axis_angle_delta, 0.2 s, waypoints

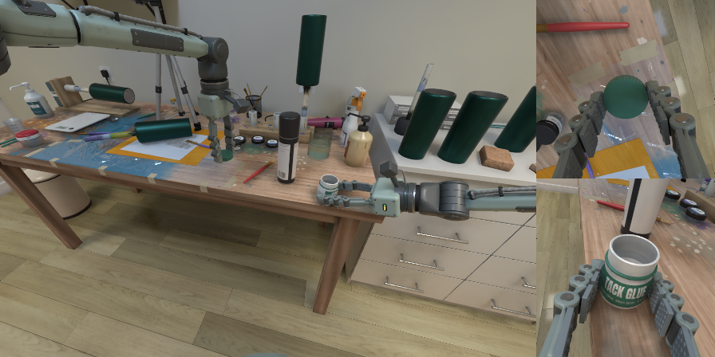R 569 -182 712, 54 77 -34, 82 -58 0, 49. L 683 94 776, 2 1 -100, -89 46 -1, 47. Camera 155 -4 1068, 80 -4 -60, -5 -100 0

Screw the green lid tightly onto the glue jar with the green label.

right position: -0.1 -0.1 0.0; rotation: -0.09 -0.21 0.97 0.3; gripper: 3.8
left position: -4.9 -2.1 2.6; rotation: 0.00 0.09 1.00 5.5; gripper: 3.7
